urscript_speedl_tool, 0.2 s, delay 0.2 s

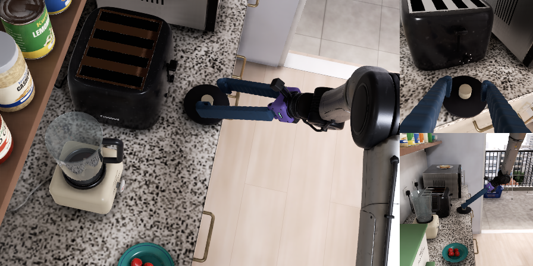R 125 1397 809, -58 68 45, 61 1 79, 73. Camera 1478, 5 89 44, 100 -6 0

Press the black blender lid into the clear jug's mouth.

speedl(in_tool([-0.014, -0.001, 0.066, 0.01, -0.01, 0.00]), a=5)
rq_move(170)
